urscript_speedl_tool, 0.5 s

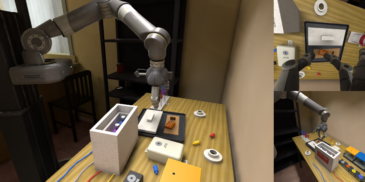R 93 309 685, 5 99 13, 30 -13 94, 26, tips 0 -26 176, 30 123 159, 0 24 178, -30 123 158. Base. Camera 478, 0 35 94, 100 1 0

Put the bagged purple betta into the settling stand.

speedl(in_tool([0.126, -0.192, -0.136, -0.21, 0.00, 0.00]), a=5)
rq_move(211)
set_thumb([0.000, 0.000, 0.000])
set_index([0.000, 0.000, 0.000])
set_middle([0.000, 0.000, 0.000])
set_ring([0.000, 0.002, -0.003])
set_base([0.000, 0.000, 0.000])
